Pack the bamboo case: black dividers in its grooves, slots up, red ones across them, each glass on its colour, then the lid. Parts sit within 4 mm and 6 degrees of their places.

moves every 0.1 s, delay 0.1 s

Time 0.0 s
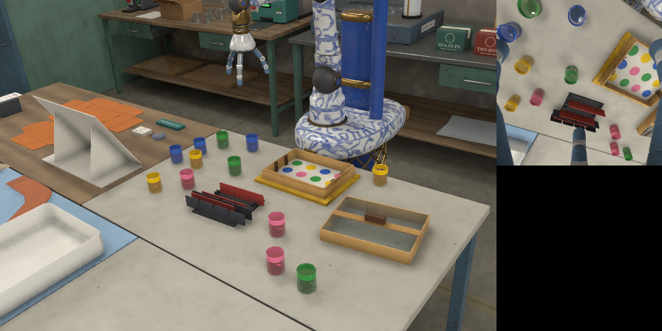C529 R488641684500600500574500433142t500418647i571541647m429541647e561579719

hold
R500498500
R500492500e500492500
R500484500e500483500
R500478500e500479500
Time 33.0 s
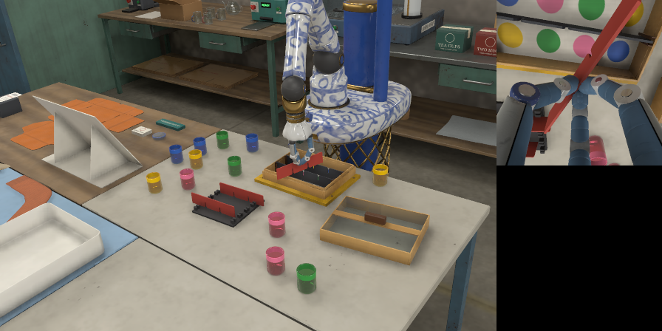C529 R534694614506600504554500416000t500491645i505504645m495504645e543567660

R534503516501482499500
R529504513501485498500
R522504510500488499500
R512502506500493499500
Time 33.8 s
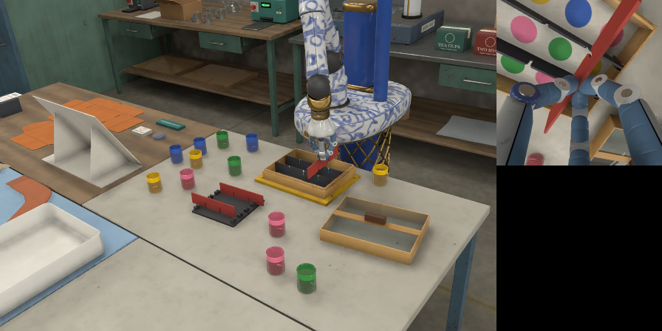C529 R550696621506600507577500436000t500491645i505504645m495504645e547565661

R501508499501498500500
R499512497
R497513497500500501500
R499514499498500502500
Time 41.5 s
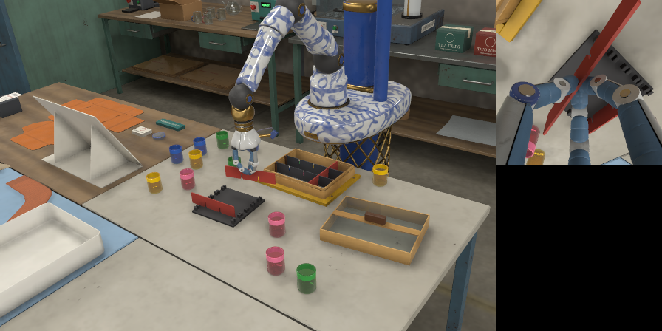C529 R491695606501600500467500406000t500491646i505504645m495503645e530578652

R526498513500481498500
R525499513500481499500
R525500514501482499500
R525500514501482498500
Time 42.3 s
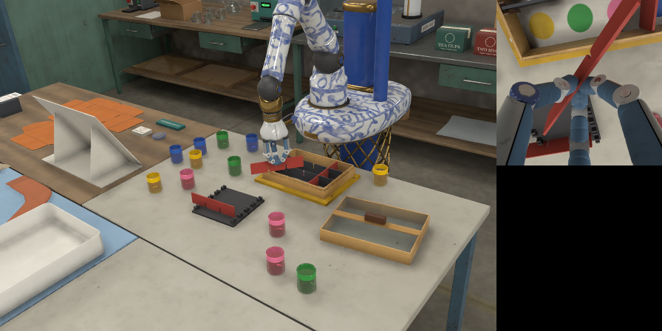C529 R513694617504600501520500402000t500491646i505504645m495503645e536569660

R525501513501482498500
R525500514501481498500
R524501514501481499500
R525501514501482499500
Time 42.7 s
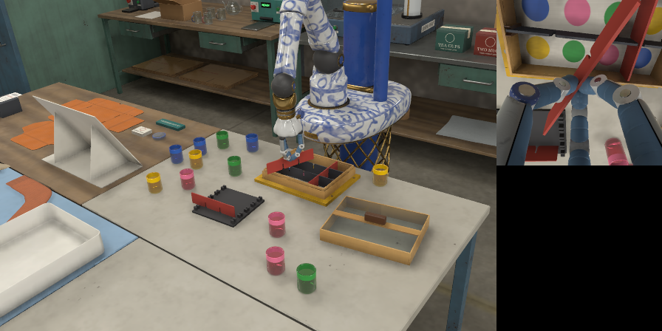C529 R524694622505600503548500412000t500491646i505504645m495503645e539566664

R525502514501482499500
R523503514501482499500
R520504513501484499500
R516503510501487499500
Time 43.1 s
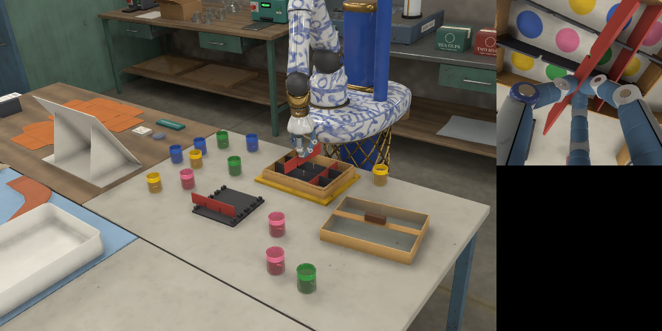C529 R535696629505600506570501429000t500491646i505504645m495503645e542564666

R509501505501493499500
R503500502
hold
R500500500
hold
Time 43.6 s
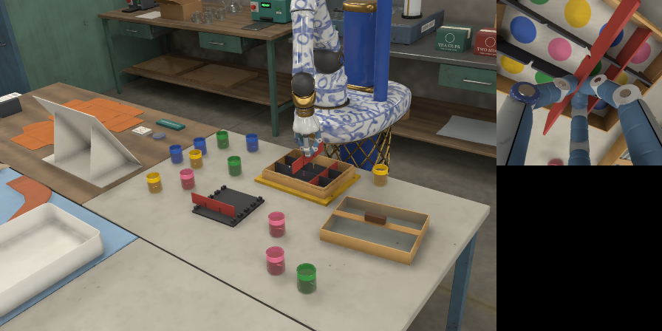C529 R538696631505600507576501435000t500491646i505504645m495503645e543563666

R500503500500498500500
R500505501500497499500
R500504500
R500504500
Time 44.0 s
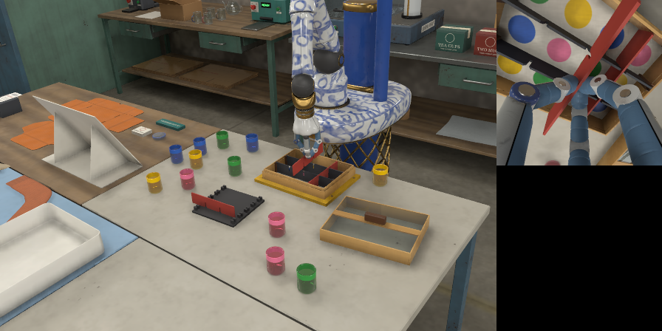C529 R538698631506600508578500437000t500491646i505504645m495503645e542564665

R499509499
R498513497
R498514498498500502500
R500513501496500503500
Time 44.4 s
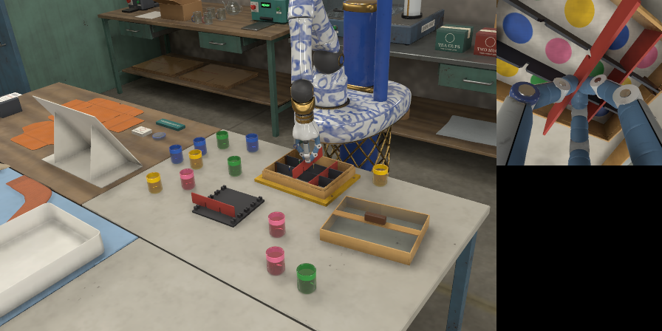C529 R538703630505600507578500437000t500491646i505504645m495503645e541567661

R502515502496500503500
R502517502497500503500
R502513502498500502500
R501508501
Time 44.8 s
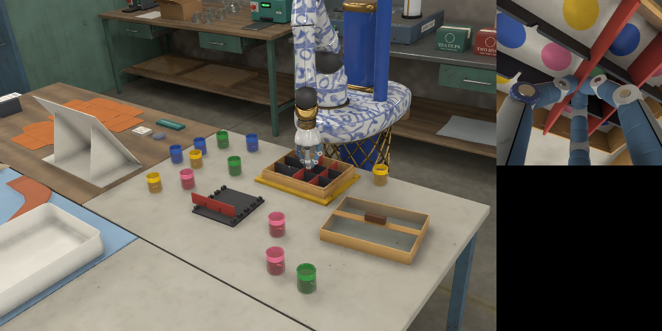C529 R539710631501600502578500437000t500491646i505504645m495503645e542570655

R499504500
hold
hold
R500500500t500520488i476485480m524486480
R500501500t500507497i491495495m509495495
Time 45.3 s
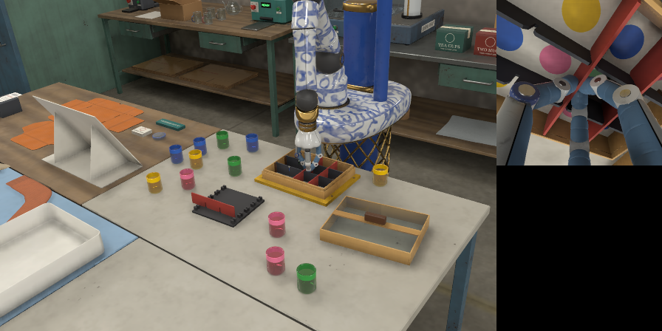C529 R538711631501600502578500437000t500490646i505504646m495504646e542571654

Rt500499500i501500500m499500500
Rt500499500i501500500m499500500
Rt500499499i501500499m499500499
Rt500498499i501501499m499501499
Rt500497499i502501499m498501499
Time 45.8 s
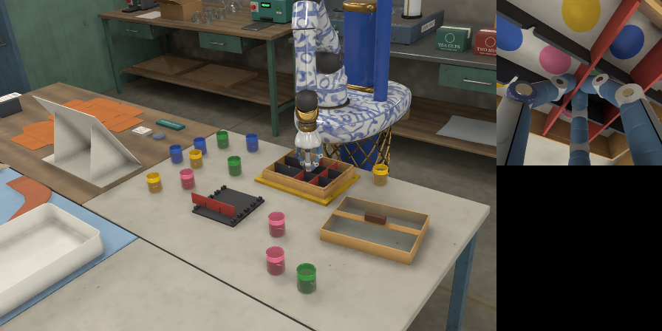C529 R539711631501600502578501437004t500487646i507505645m492505646e542571654

Ri502501500m498501500
Ri503501500m497501500
Rt500501501i503501501m497502501
Ri504501501m496502501
R500499500i504502501
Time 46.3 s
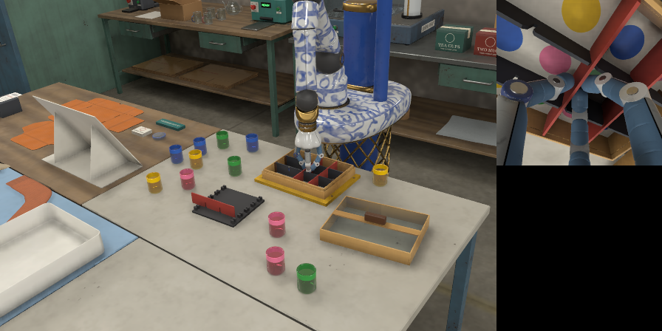C529 R538711631501600502578500437008t500486646i509506645m491506645e542571654

R500492500m496502501
R499479500i503501501m496501501
R492474496500505500500t500497500i503501501m496502501
R479480488500512500500t500496500
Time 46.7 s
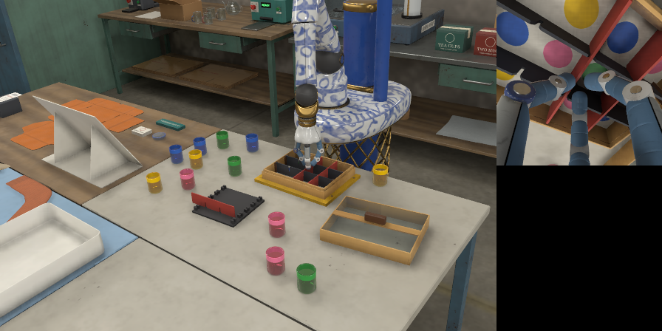C529 R537703630501600502576500435014t500486646i513508646m486508646e543566661

R470488482500516500500i502501500
R467495481500518500500
R466499481500518500500
R465500481500518500500
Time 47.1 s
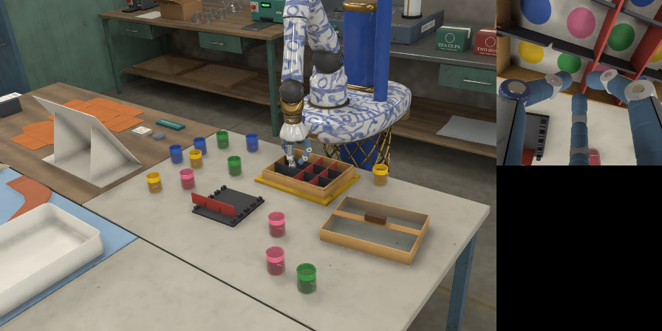C529 R523700622502600502556500417019t500483646i515509646m485509647e537568661

R466500481500519501500i501500500
R466500481499519501500
R466500480499518501500
R466500480500518501500
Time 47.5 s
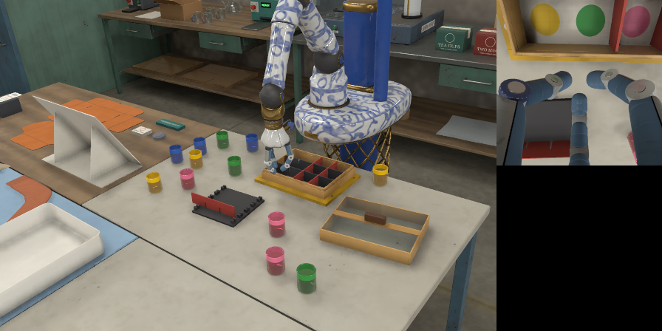C529 R509701615502600501533501406020t500483646i515509646m484509647e533572658

R466501481500519501500
R466501481499519501500
R466500481499518501500
R466500481499518501500
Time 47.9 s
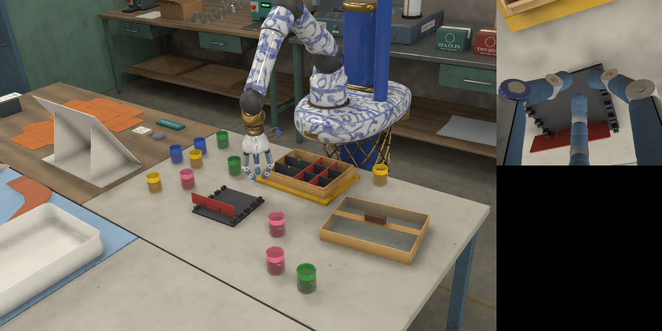C529 R491701606501600501502501400020t500483646i516509646m484509647e526581651

R466500481500518501500
R467500481500518500500e491522486
R467501481499518500500
R466501481499518501500
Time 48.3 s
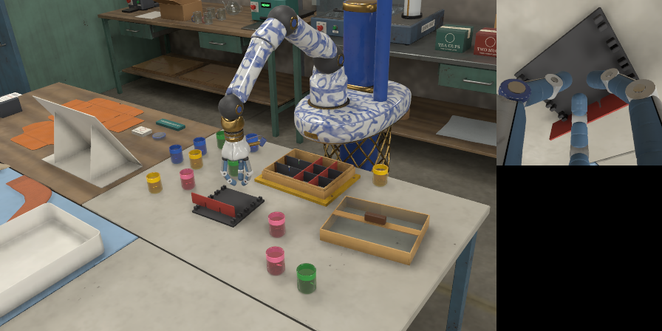C529 R478701599502600501477502403020t500483646i516509646m484509647e522589647

R465501481500519501500
R466503481500519501500
R469504483499516501500
R475504486499513501500
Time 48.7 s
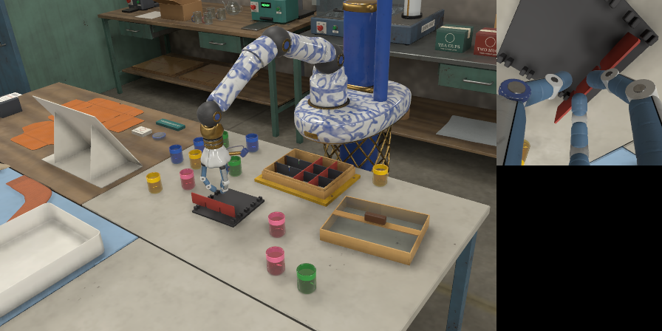C529 R462702591501600501450502413020t500483646i516509646m484509647e516603641

R484503491500509501500
hold
R499500499
hold
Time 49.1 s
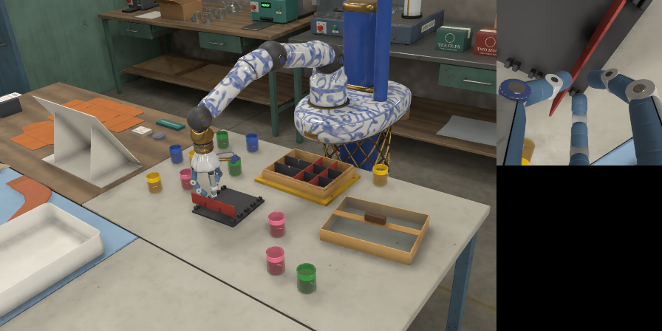C529 R457703588501600501441502419020t500483646i516509646m484509647e512613640

hold
R499506500
R499513500499500501500t500502500i498499500m503498499
R499515500t500504500i496498500m505497499
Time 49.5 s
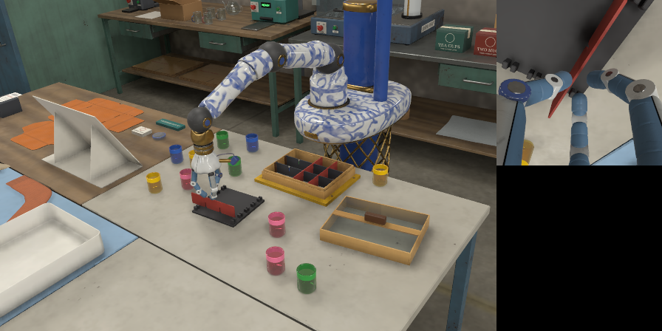C529 R456705588500600501441501419020t500483646i516509646m484509647e512614640

R500513500t500504500m505497500
R500509501t500504500i496498500
R500506500t500504500i496498500m504498500
Rt500504500i496498500m504497500
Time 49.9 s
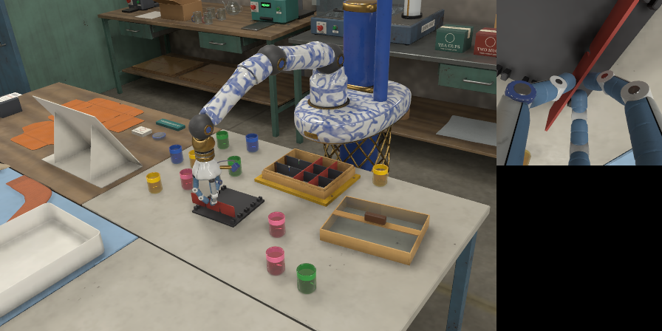C529 R456711588500600500441500419008t500488646i511506646m490506647e511617639

Rt500504500i496498500m504497500
Rt500499500i500499500m505497500
Rt500501499i499499499m502498498
Rt500512494i486491491m514491490
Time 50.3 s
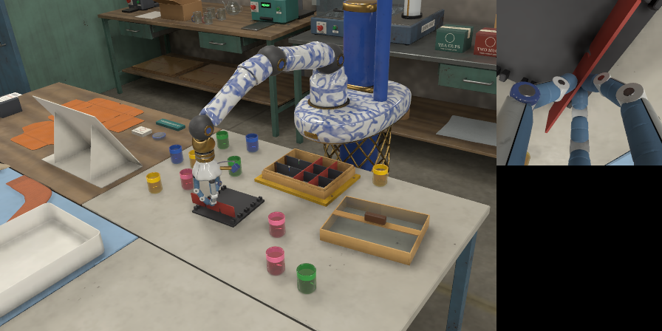C529 R456711588500600500441500419005t500488647i509505647m493505647e511617639

Rt500523487i474485480m525485479
Rt500528481i469482472m530482471
hold
R500498501
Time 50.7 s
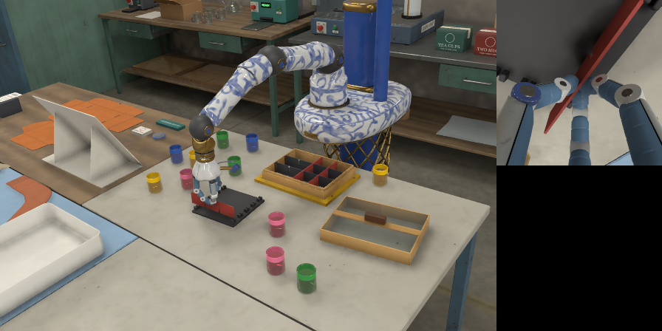C529 R456711588500600500441500419000t500492646i505504645m495504645e511617639

R500489501m530481472
R501478501500501500500
R507471505500505500500
R513469511501509500500
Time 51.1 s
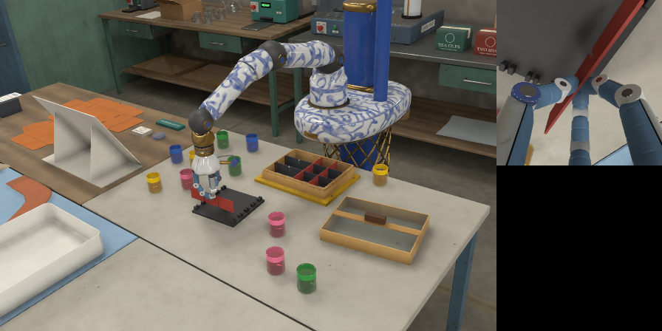C529 R458703589500600500439500421000t500492646i505504645m495504645e513610640

R519474517501514500500
R523483521501518500500
R526491522501519500500
R527496522501518500500
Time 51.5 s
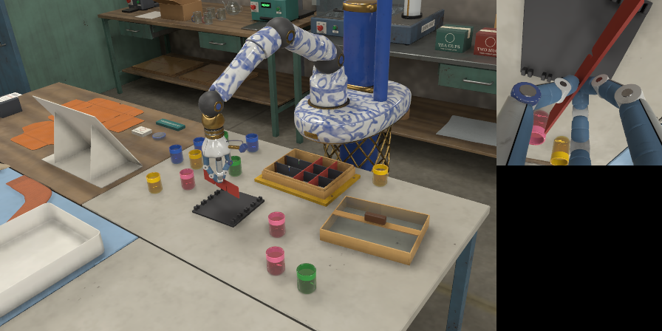C529 R468695597499600501421500439000t500492646i505504645m495504645e522593643

R527499522501519500500
R526500523502519500500
R527500522502519500500
R527500522501519500500
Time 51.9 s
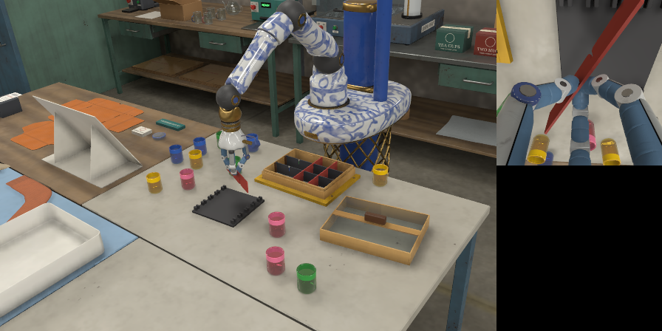C529 R480694606499600503407500464000t500492646i505504645m495504645e531583646

R527499522501518500500
R527499522502518500500
R526500523502519500500
R526500522502519499500
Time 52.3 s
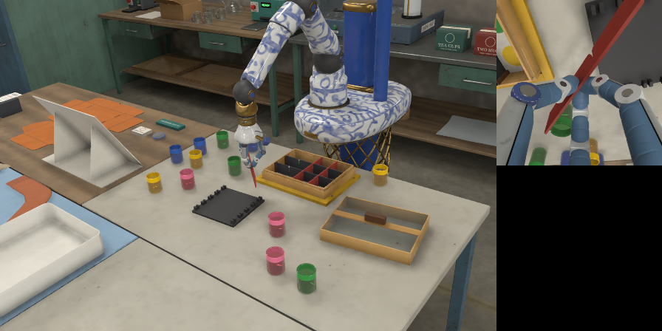C529 R491694615499600504401500489000t500492646i505504645m495504645e537577649

R526500522501519499500e519489506
R526500522501518500500
R527500522502518500500
R527500522502519499500
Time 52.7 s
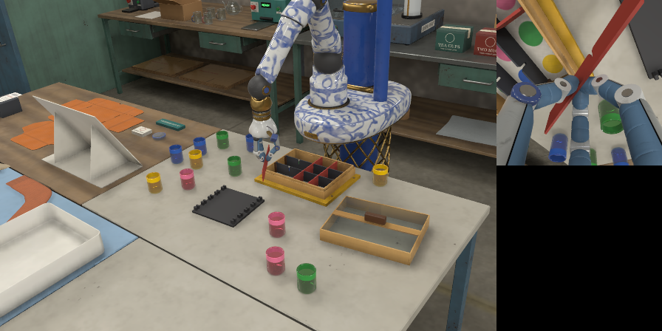C529 R505694626501600506402500521000t500492646i505504645m495504645e548570653

R527501522502519499500
R527501522501519499500
R527502522501518499500
R527503521502518499500
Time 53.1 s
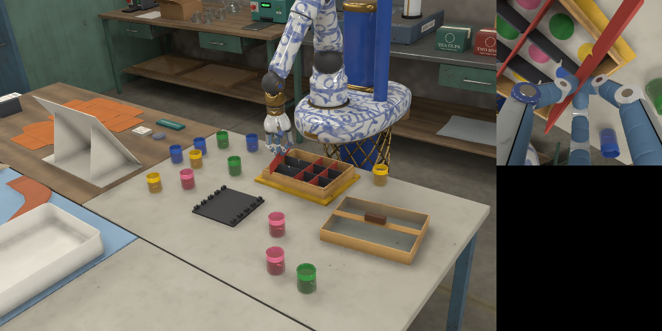C529 R517695635504600506413500549000t500492646i505504645m495504645e554566657

R523504517502516499500
R518504513501512500500
R510502508500506500500
R503500503500502499500
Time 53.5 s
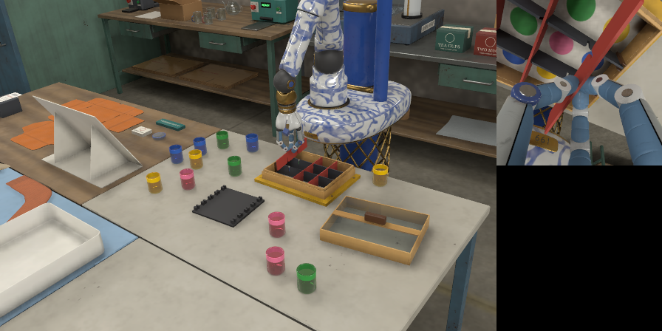C529 R525696641505600507423500564000t500492646i505504645m495504645e557564660

hold
hold
R501504500500499500500
R501508500
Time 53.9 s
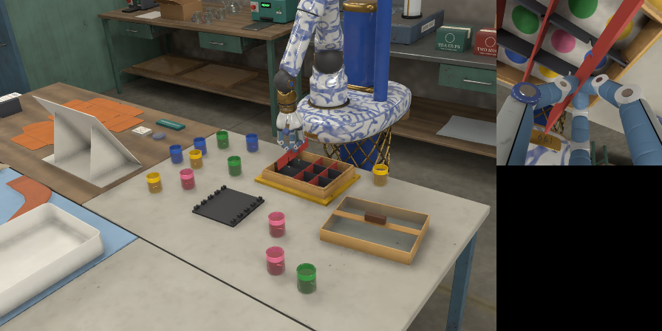C529 R525697641506600507423500564000t500492646i505504645m495504645e557564660

R500511499499499500500
R499514497
R499514499498500501500
R500513501496500503500
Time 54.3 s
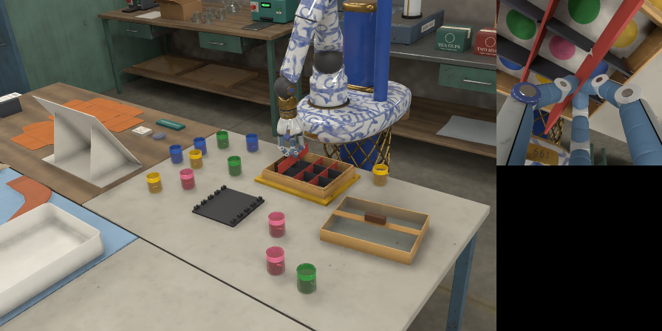C529 R525702641506600506423500563000t500492646i505504645m495504645e554567656

R501515501495500503500
R501517501496500503500
R501513501
R501508501
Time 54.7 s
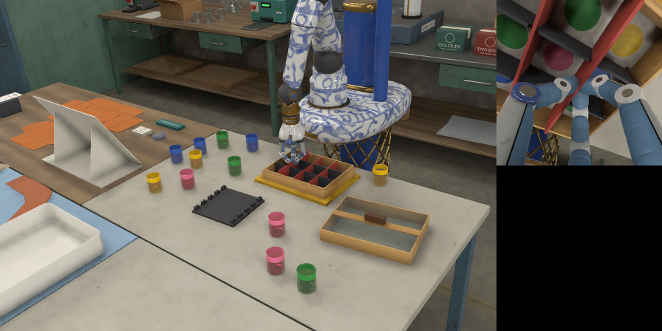C529 R526709641501600501423500563000t500492646i505504645m495504645e549569654

hold
R500501500
hold
hold
R500500500t500520488i477486481m524485480
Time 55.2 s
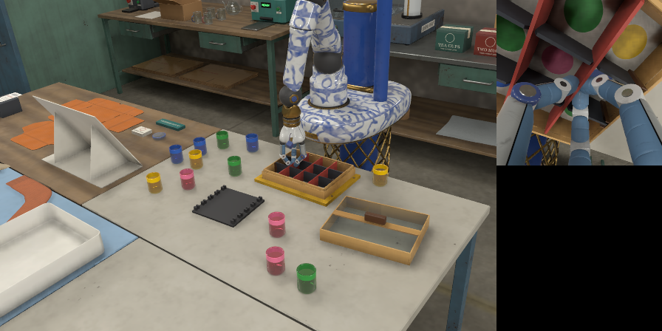C529 R526711641501600500423500563000t500492646i505504645m495504645e547570653

R500501500t500507497i491495495m509494495
Rt500499500i501500500m499500500
Rt500499500i501501500m499501500
Rt500499499i501501499m499501499
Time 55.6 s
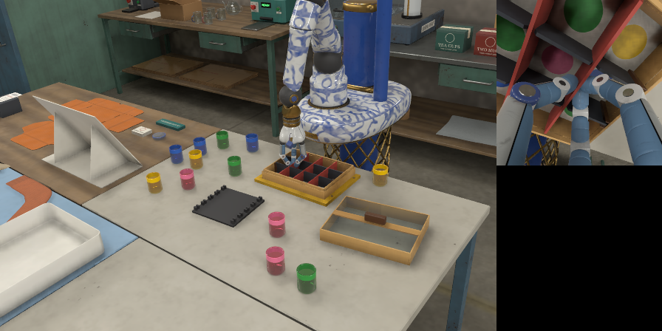C529 R526711641501600500423500563003t500489646i507506646m494505646e546570653

Rt500498499i501501499m498501499
Rt500497499i502501499
Rm498501500
Rt500499500i502500500
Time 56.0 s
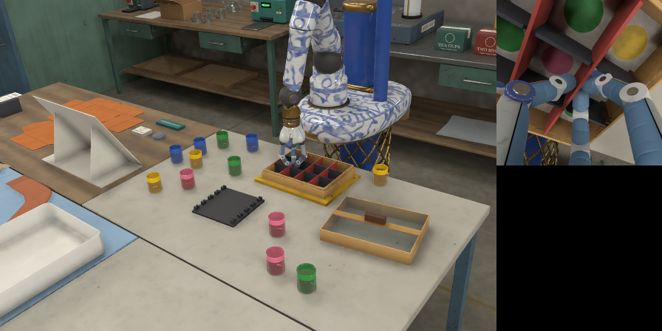C529 R526711641501600500423500563007t500486645i508507644m492506645e546570653

Rt500501500i502500501
R499499500
R499489500
R499477500t500499500i503501501m498501500
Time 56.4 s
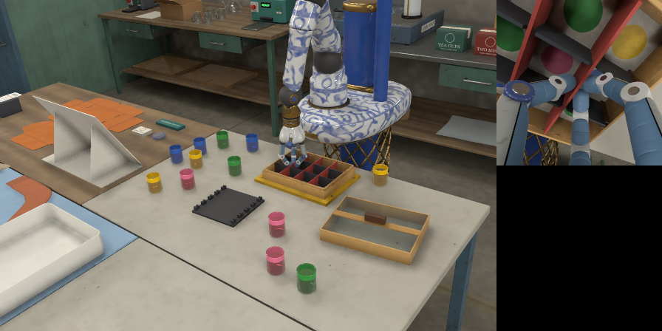C529 R526710641501600501423500563008t500487645i509507645m492507645e546570653

R489471499499500501500t500496501i504502501m494502501
R472472498498500502500t500495501i505502501
R459480496497500502500m495501501
R453489495497501502500
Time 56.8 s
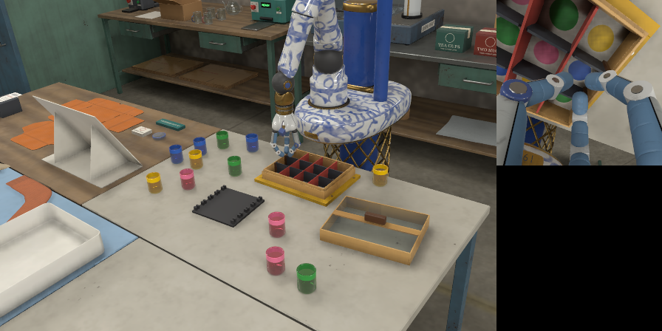C529 R515698640499600497423501563018t500483646i514508646m486509646e551564662

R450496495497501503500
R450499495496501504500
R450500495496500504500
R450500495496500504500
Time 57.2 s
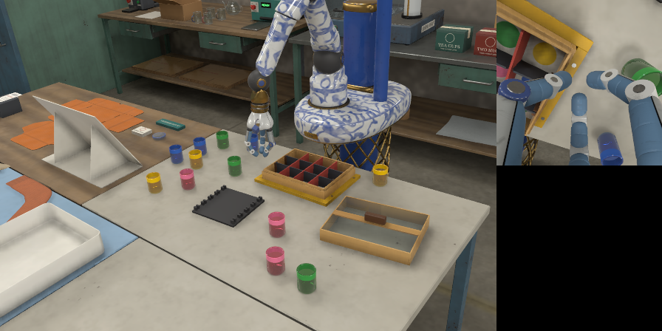C529 R493697639494600492423501564019t500482646i515509646m485509646e540568660

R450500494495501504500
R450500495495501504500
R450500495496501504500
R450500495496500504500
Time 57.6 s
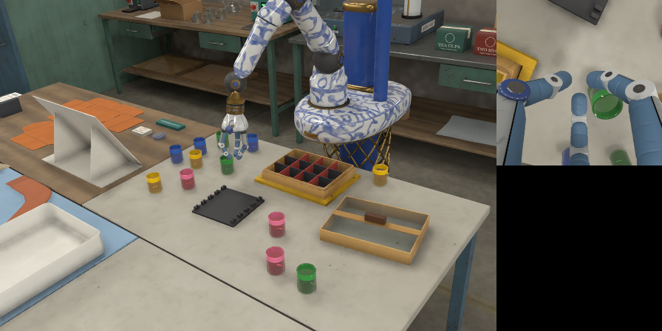C529 R470697637489598486424501565019t500482646i515509646m485509646e528573660

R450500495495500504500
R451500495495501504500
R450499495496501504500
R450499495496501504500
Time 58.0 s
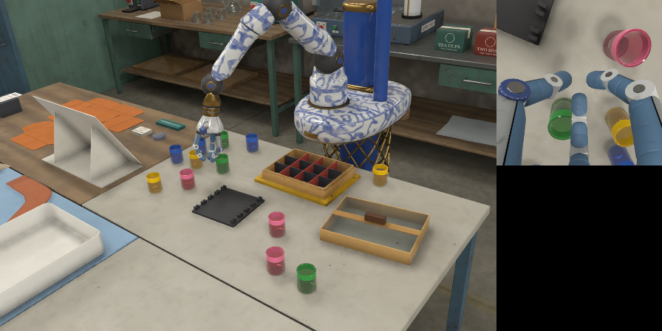C529 R447697635484597481424501565019t500482646i515509646m485509646e516581661

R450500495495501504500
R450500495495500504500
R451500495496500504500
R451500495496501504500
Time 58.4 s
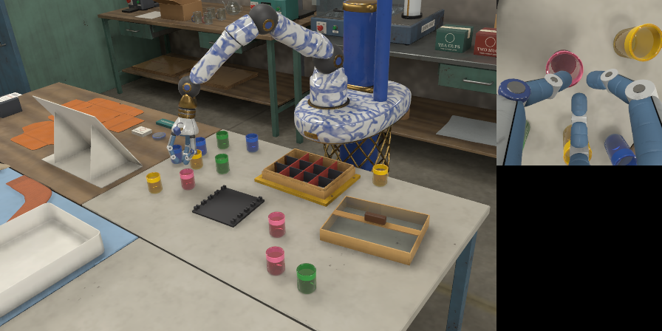C529 R427697634480595476425501566019t500482646i515509646m485509646e507589662

R451501495495501504500
R451503495495501505500
R459504495496501504500
R470504496497501503500
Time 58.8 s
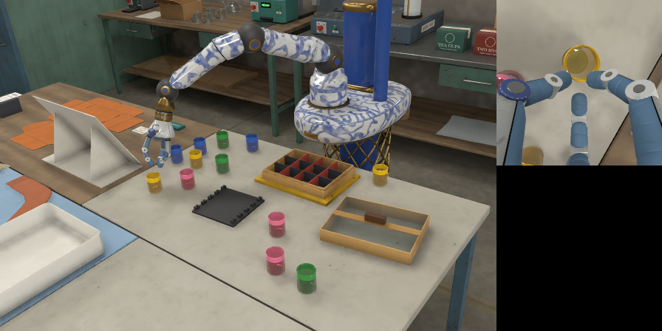C529 R404698633474592470425501567019t500482646i515509646m485509646e493608666

R482503498
hold
R499500499
hold
